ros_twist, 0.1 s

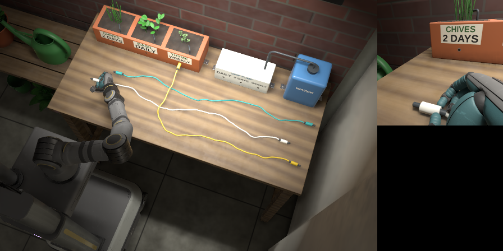R 477 54 851, -1 73 -68, 100 2 0, 4, tips 15 26 90, 15 48 91, 6 37 62. Base. Camera -225 -666 2570, 35 15 -93, 36 -93 -1

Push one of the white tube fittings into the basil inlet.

twist: {linear: {x: 0.000, y: 0.000, z: 0.000}, angular: {x: 0.00, y: 0.00, z: 0.00}}
gripper: {position: 0.000}
thumb: {thumb_x: 0.011, thumb_y: 0.067, thumb_z: -0.069}
index: {index_x: 0.010, index_y: -0.061, index_z: -0.068}
middle: {middle_x: 0.000, middle_y: 0.000, middle_z: 0.000}
cmd_vel: {linear: {x: 0.000, y: 0.000}, angular: {z: 0.00}}
